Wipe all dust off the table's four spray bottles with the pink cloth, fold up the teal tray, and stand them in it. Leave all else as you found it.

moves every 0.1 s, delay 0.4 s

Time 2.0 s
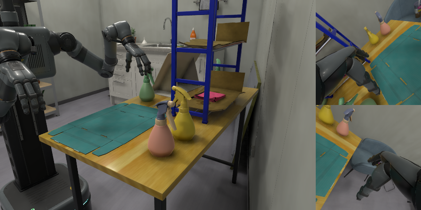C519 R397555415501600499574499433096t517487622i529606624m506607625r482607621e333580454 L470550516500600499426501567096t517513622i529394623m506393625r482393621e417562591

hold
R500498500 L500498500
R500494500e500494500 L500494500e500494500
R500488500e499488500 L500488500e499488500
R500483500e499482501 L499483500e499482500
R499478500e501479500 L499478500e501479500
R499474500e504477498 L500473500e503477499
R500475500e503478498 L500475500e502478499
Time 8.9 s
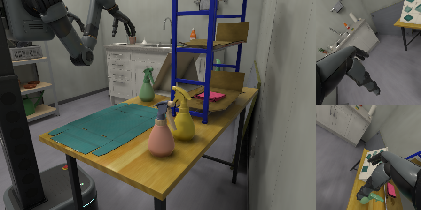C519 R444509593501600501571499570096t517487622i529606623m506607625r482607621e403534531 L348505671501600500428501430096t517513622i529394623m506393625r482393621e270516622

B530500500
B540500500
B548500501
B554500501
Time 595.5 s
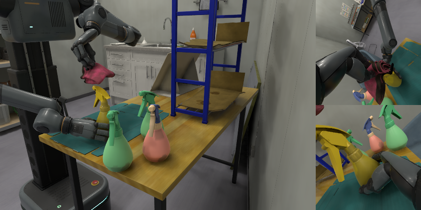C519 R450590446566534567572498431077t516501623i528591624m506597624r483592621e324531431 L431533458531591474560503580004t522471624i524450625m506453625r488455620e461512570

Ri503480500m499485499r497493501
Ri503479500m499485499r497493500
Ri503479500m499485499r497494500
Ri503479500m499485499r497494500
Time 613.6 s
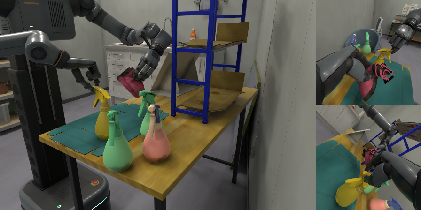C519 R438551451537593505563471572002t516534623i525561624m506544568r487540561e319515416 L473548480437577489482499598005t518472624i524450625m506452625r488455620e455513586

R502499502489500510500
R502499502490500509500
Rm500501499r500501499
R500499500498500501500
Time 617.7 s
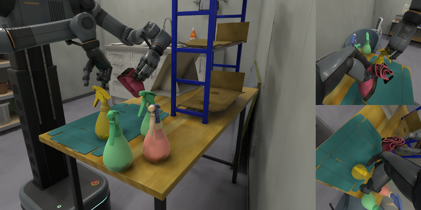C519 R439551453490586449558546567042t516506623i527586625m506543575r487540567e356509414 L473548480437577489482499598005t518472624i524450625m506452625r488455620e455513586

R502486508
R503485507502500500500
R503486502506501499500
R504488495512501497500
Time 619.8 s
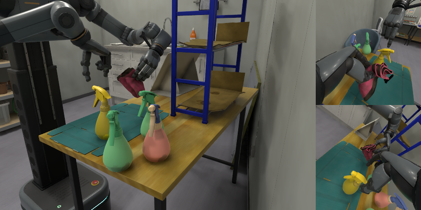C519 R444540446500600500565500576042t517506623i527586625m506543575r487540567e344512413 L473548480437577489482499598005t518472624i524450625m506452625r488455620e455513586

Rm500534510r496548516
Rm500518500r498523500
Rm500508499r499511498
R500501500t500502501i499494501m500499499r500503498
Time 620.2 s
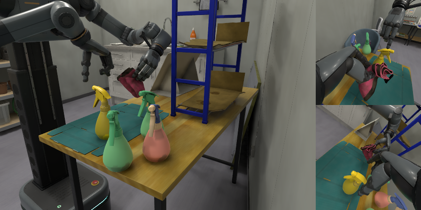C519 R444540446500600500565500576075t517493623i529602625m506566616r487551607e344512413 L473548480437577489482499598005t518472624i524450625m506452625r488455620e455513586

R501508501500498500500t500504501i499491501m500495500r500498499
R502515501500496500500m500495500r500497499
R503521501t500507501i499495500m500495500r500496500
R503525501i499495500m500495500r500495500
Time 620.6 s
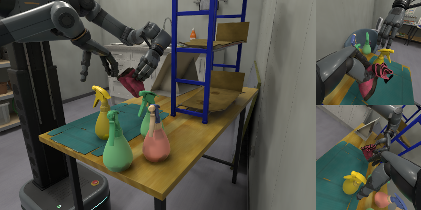C519 R444540446500600500565500576096t517487622i529606624m506606625r482604622e344512413 L473548480437577489482499598005t518472624i524450625m506452625r488455620e455513586

R502525501500498500500i499494500m500495500r500495500
R501523501500496500500i499495500m500495500r500495500
R500518501500497500500i499495500m500495500r500495500
R500516501i499495500m500495500r500495500
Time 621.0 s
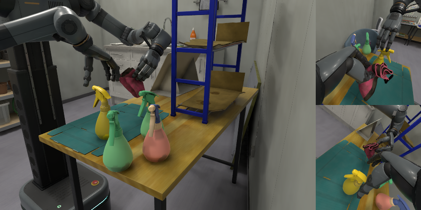C519 R445547447500600500563500578088t517493623i528596625m506598625r483600621e345514415 L473548480437577489482499598005t518472624i524450625m506452625r488455620e455513586

R500512500t499502499i499495500m500495500r500495500
R499508500t499504500i499495500m500495500r500495500
Rt500505500i499495500m500495500r500495500
R500501500t500504500i500495500m500495500r500495500
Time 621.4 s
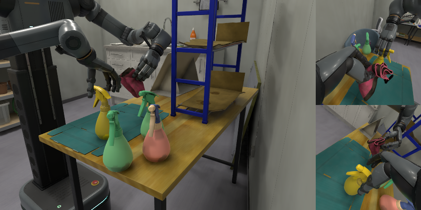C519 R446556447500600500560500580077t517497624i527589625m506592625r483593621e346516417 L473548480437577489482499598005t518472624i524450625m506452625r488455620e455513586

Rt500504500i500495500m500495500r500495500
Rt500504500i500495500m500495500r500495500
Rt500504500i500495500m500495500r500495500
Rt500504500i500495500m500495500r500495500
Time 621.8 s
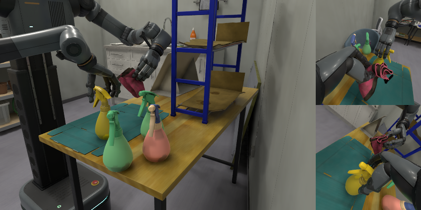C519 R446559447500600500560500580067t517501624i527582625m506586625r484587621e345517417 L473548480437577489482499598005t518472624i524450625m506452625r488455620e455513586

Rt500504500i500495500m500495500r500495500
Rt500505500i500495500m500495500r500495500
Rt500505500i500495500m500495500r500495500
Rt500505500i500495500m500495500r500495500
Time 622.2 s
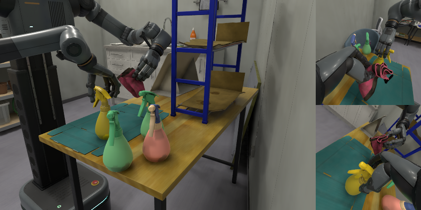C519 R446559447500600500560500580056t517506624i526576625m506580625r484581621e345517417 L473548480437577489482499598005t518472624i524450625m506452625r488455620e455513586

Rt500506500i500495500m500495500r500495500
Rt500505500i500495500m500495500r500495500
Rt500506500i500495500m500495500r500495500
Rt500506500i500495500m500495500r500495500
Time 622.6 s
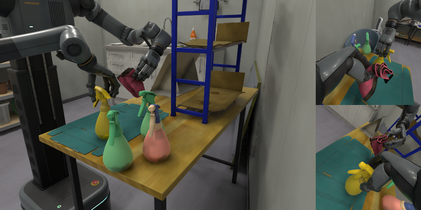C519 R446559447500600500560500580046t517510624i526571625m506574625r485575621e345517417 L473548480437577489482499598005t518472624i524450625m506452625r488455620e455513586

Rt500506500i500495500m500495500r500495500
Rt500506500i500495500m500495500r500495500
Rt500506500i500495500m500495500r500495500
Rt500506500i500499500m500495500r500495500
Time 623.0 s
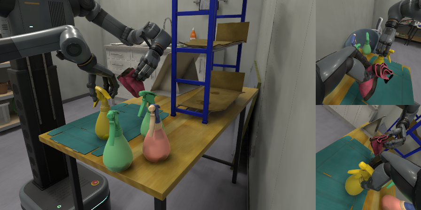C519 R446559447500600500560500580032t517517624i525564625m506567625r486568621e345517417 L473548480437577489482499598005t518472624i524450625m506452625r488455620e455513586

Rt500506500i500501500m500495500r500495500
Rt500506500m500495500r500495500
Rt500502500i500499500m500499500r501494500
Rt501514496i499491497m500496497r501494500
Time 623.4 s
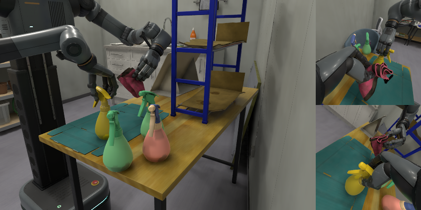C519 R446559447500600500560500580021t517524624i525559625m506562625r486563621e345517417 L473548480437577489482499598005t518472624i524450625m506452625r488455620e455513586

Rt502526490i499484494m500492496
Rt504535484i498480491m500489494r500494498
Rr501494497
Rt504534485i498478491m500488495
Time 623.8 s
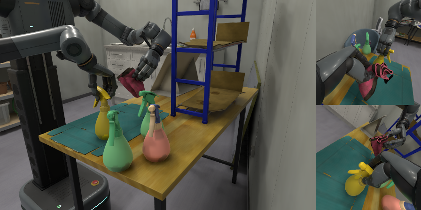C519 R446559447500600500560500580015t517528624i525560625m506559625r487556621e345517417 L473548480437577489482499598005t518472624i524450625m506452625r488455620e455513586

Le495508497
Le488519491
Le482527486
Le480528482
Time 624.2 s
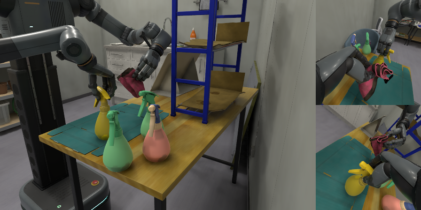C519 R446559447500600500560500580011t517531623i525559625m506558624r487554621e345517417 L473548480437577489482499598005t518472624i524450625m506452625r488455620e455513586

L499501499500501500500t501479494i499514494m500506497e480526479
L499500499t501475492i499516493m500507496r500501500e480524477
L499500500e479522475
Lt501479493i499514494e479519473
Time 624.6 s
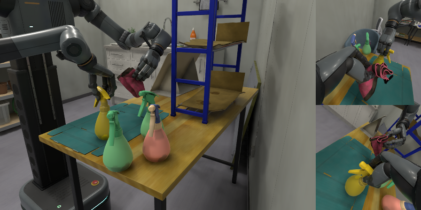C519 R446559447499600501560500580011t517530623i524558625m506557625r487553621e345517417 L474548480437577488481500598005t518472624i524450625m506452625r488455620e448523581

Lm500506497r500499500e480516472
Lt501475492i499516493m500507496r500500499
Lt501472490i499518492m500508496
L500500500t501474491i499517492
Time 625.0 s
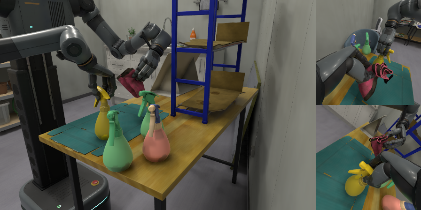C519 R446559447499600501560500580011t517530623i524558625m506557625r487553621e345517417 L474548480437577488482500598004t518472624i524450625m506453625r488456620e439533570

Lt500481494i499512495m500505497r500498501
Lt500482495
hold
R500499500 L498502499500499502500
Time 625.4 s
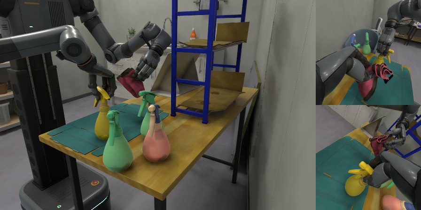C519 R446559447499600501560500580011t517530623i524558625m506557625r487553621e345517417 L474548480437577489482500598004t518472624i524451625m506453625r488456619e436535566

R500497500 L493509496499495506500
R498496500500497499500 L486519493497490510500
R493495498500490499500 L479529489495484515500e461517499
R486496495500482500500 L473536486494480519500e454517501
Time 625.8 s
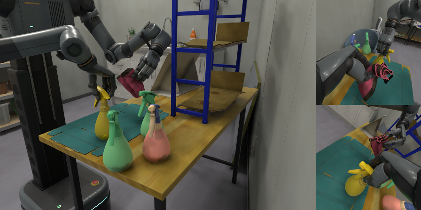C519 R446559447499600501560500580011t517530623i524558625m506557625r487553621e345517417 L474548480437577489482500598005t518472624i524450625m506452625r488454620e436535566

R479496492500472500500 L470539485495479520500t500481494e458512513
R474497490500465500500 L470540485495479520500t501480494i499514494m500506497e466507522
R474498490500462500500 L470541485494478521500t502476492i499516493m500508496r500501500e468505520
R476499491501465500500 L470540485494478521500t502473490i499518492m500509495e468503514
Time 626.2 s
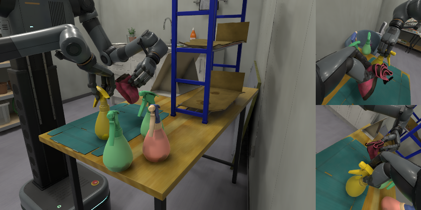C519 R445558447500600501554500584011t517530623i524558625m506557625r487553621e345516417 L468555477429566476468500595005t518472624i524450625m506452625r488454620e427540566

R481499492501471500500 L469539485494479520500t503469488i498520490m500510494r500502499e472502511
R486500494500480500500 L470537486495480519500t504466486i498521489m500511494r500502499e478501509
R493504497500490501500 L476530489496483515500t504464484i498522488m500512493r500502499e484500505
R498506499 L481521490497488511500e491500502
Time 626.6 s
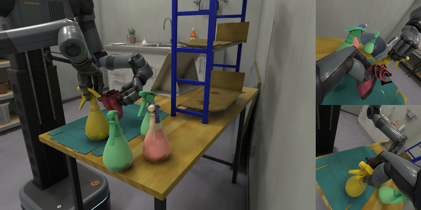C519 R434557443500600500510500600011t517530623i524558625m506557625r487553621e347512414 L456571469424540449442493581005t517472624i524450625m506452625r488454620e411543573

R500505501 L484512486e500500500
L485506484t505466485e507500499
R500503500 L487502484e509500499
L490503488e504500498
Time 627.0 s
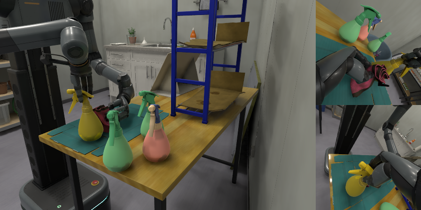C519 R428559440500600501478499598011t517530623i524558625m506557625r487553621e350510413 L443587461436513425424479561004t516471623i524450625m506451625r488456619e401544576

R500502500500500500500 L494502493e501500497
hold
hold
hold
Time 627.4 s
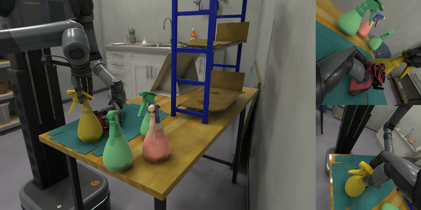C519 R429559440499600500478499598011t517530623i524558625m506557624r487553621e350510413 L438589455437511423423478560004t516471623i524450625m506451625r488457619e404544575

R500503501
L497501497500499501500
L494502498499497502500
L491503500498496503500
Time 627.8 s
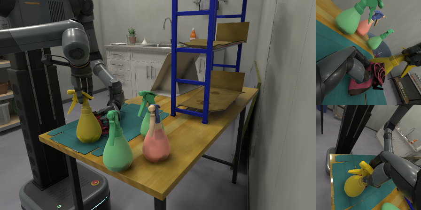C519 R429559440499600500479500598011t518530623i524558625m506557624r487553621e350510413 L437589455437511423423478559004t516471623i524450625m506451625r488457619e404544575

L493493498499496503500
L497480494
L500469489
L502464485499501500500
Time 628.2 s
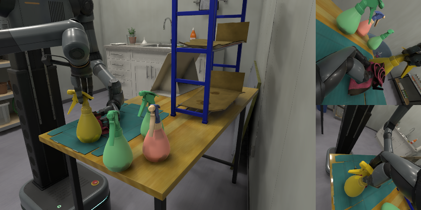C519 R429559440499600500479500598011t518530623i524558625m506557624r487553621e350510413 L437589455439510422422477558004t516471623i524450625m506451625r488457619e402544575

L504463485500502499500
L505465487500503498500
L505483492501504498500
L505504498501504498500
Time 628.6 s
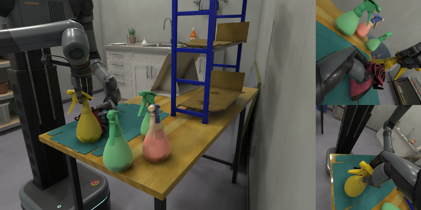C519 R429559440499600500479500598011t518530623i524558625m506557624r487553621e350510413 L435580453441509420421476556004t516471623i524450625m506451625r488457619e401543578

Rt504537484i498477490m500488495 L504502498500504498500
L502490496501504498500
L501498498501503498500
L501519504
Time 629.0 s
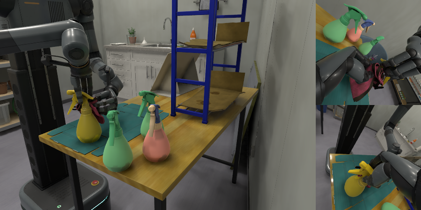C519 R428559440499600500479500598011t518530623i524558625m506557624r487553621e350510413 L437570449438511422423477559004t516471623i524450625m506451625r488457619e403543577

L502532510t504470488i498520490m500511494
L502535512t503472490i498519491m500510495
L500535509t504469487i498522490m500511494
L500533505t504465485i498524488m500512493
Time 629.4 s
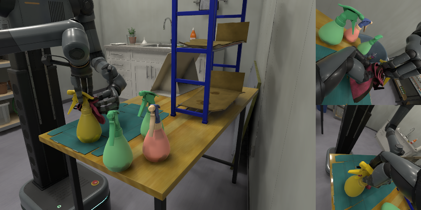C519 R428559440499600500479500598010t517530624i524557625m506556625r487553621e350510413 L438572449434514426425479563004t517471623i524450625m506451625r488457619e409543577

L502522500500502499500
L507509496501505497500
L509503493501507496500
L508501491501506496500
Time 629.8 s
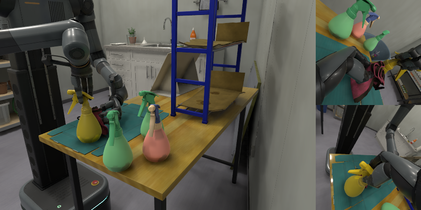C519 R429559440499600500478500598010t518530624i524557625m506556625r487553621e350510413 L439586453434513426425479563004t517472623i524451625m506452625r488457619e409543575

L504491490500504497500
R500503500 L499478490
L494467488
L490464487
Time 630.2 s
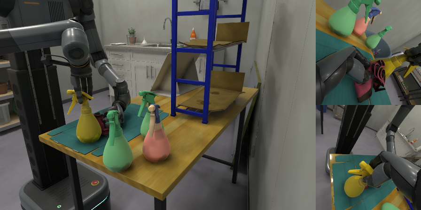C519 R428559440499600500479500598010t518530624i524557625m506556625r487552621e350510413 L440590453430516430429481567004t517472623i524451625m506452625r488460617e413543572

L491463488
L493465490
L498483493499502499500
L503504497499504498500
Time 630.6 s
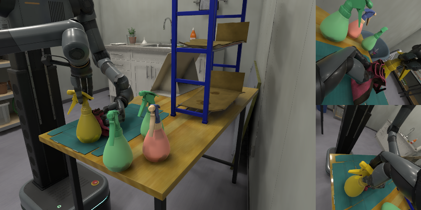C519 R428559440499600500479500598010t518530624i524557625m506556625r487552621e350510413 L441580449428519433431483570004t517471623i524451625m506452625r488458618e416542573

Rt504538483i498476489m500487494r500496498 L504502497499505497500
L501490495499505497500
L501498496499504498500
L504518500500503498500
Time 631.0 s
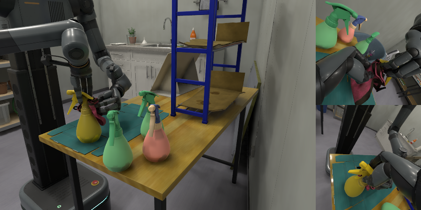C519 R428559440499600500479500598010t518530624i524557625m506556625r487552621e350510413 L439570446427519434432483571004t517472623i524451625m506452625r488458618e417542574

L509532505500501499500
L510536507
L507536505
L504534503
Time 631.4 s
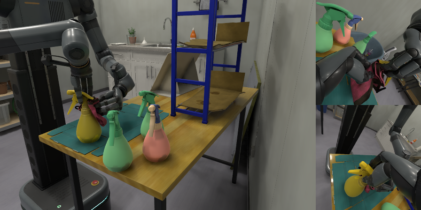C519 R428559440499600500479500598010t518530624i524557625m506556625r487552621e350510413 L440570445424521439436487576004t517472623i524451624m506452625r488457618e421541572

L499523505501497502500
L493509507501494503500
L492502505501495503500
L495501502
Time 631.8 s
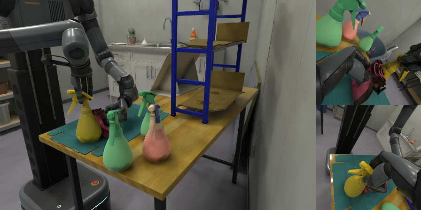C519 R428559440499600500479500598010t518530624i524557625m506556625r487552621e350510413 L444586448423522440437487576003t517472623i524451625m506452625r488457618e421542565

L497501500
hold
hold
R500499501 L505499506
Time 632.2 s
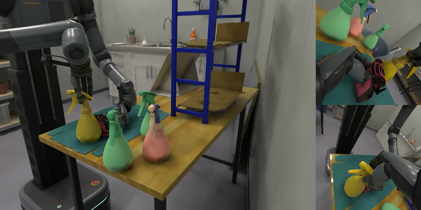C519 R428559440499600500479500598010t518530624i524557625m506556625r487552621e350510413 L444589450426520436433485573004t517471623i524451625m506452625r488457619e418542568

R500495501500498499500 L512497512
R501494500500490499500 L516496515
R501495498501479499500 L516496513t503471489i499518491m500509495r500499500
R502498497501465500500e530476496 L515495506499502498500t502478493i499514494m500507496r500498501
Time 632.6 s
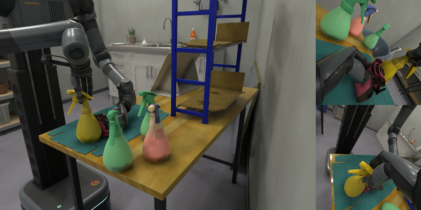C519 R428559440499600500478500598010t518530624i524557625m506556625r487552621e350510413 L443589450426519436433484572004t517471623i524451625m506452625r488457619e418542568

R503499496500455500500e540459493 L514494499498505497500t502483495i499511495m500506497
R504499494500451499500e542450495 L512494491498508496500i499512495r500498501
R504499494500453499500e537452500 L510495487498509495500
R503498496500461500500e529461504 L502497488
